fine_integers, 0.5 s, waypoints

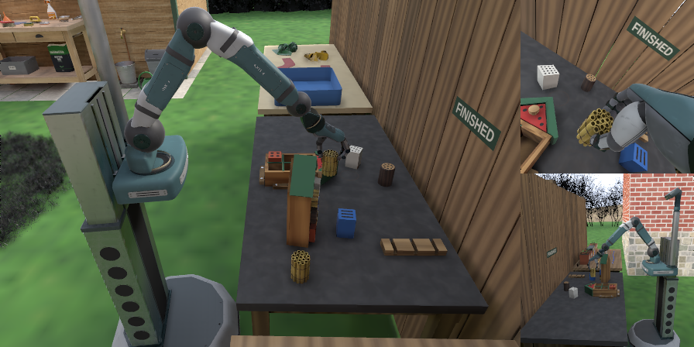R 647 37 1007, 4 17 -98, 98 -20 1, 46, tips 15 15 124, 22 77 126, 4 75 125. Base. Camera 334 -942 1599, 6 83 -55, 100 -9 -3
64701,3657,100675,-23488,-19123,-2136,4614,1515,1478,12430,2156,7691,12568,389,7493,12519,0,0,0

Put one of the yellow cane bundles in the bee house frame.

47986,16556,99705,-19868,-22814,-1475,3195,1522,2205,12360,2091,7109,12533,407,7252,12498,6,0,2
